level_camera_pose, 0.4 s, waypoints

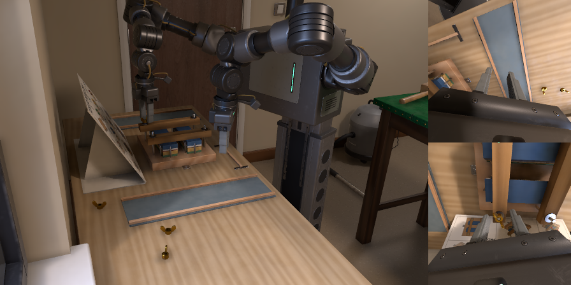R -235 535 1369, -1 100 0, 61 1 -80, 44. L 40 511 1081, 0 100 0, -16 0 -99, 34. Base. Camera 661, 1 42 91, 100 -2 0
R441634592499600500561501420044 L510628520500600500484500401034 B500500500

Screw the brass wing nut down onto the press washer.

R443633593499600500560501420044
